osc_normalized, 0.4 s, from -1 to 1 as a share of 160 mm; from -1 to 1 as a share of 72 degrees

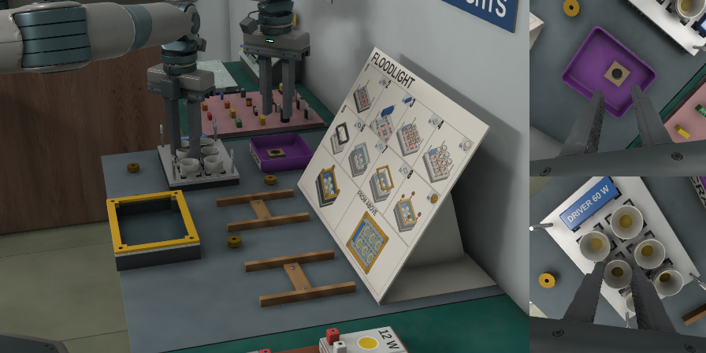R 558 135 54, 0 0 -100, 97 -26 0, 36. L 713 268 103, 0 0 -100, -97 25 0, 36. Base. Camera 1112 -1188 657, -26 87 -42, 96 27 -2

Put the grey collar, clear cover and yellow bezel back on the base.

[0.002, -0.001, -0.003, 0.000, 0.000, 0.000, 0.20, 0.000, 0.000, 0.000, 0.000, 0.000, 0.000, 0.43, 0.000, 0.000, 0.000]
